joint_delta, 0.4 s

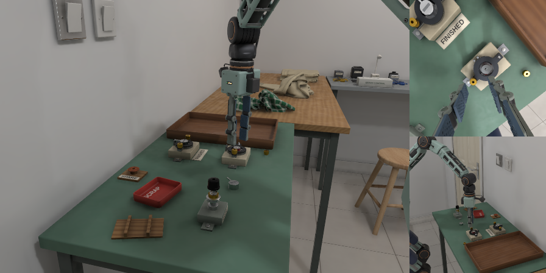R joints 17 41 -23 92 20 52 151, 485 -291 88, 0 1 -100, -32 -95 -1, 42. Torso joints 334. Camera 208 522 388, 40 -85 -34, -90 -43 1

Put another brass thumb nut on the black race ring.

R580494579496435487161500
